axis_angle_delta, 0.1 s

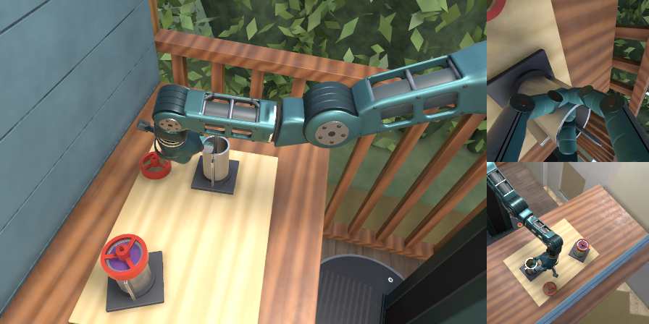R 633 45 122, -11 -70 -71, -54 -55 63, 0, tips 0 -6 151, 5 3 151, -9 5 152. Base. Camera 371 549 711, 19 -63 -75, -93 -36 6

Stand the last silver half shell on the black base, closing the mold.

position: 0.0 0.0 0.0; rotation: 0.70 0.67 -0.25 0.1; gripper: 3.6; thumb: 0.0 2.6 -1.9; index: -3.2 -1.8 -3.0; middle: 3.4 -1.9 -3.0
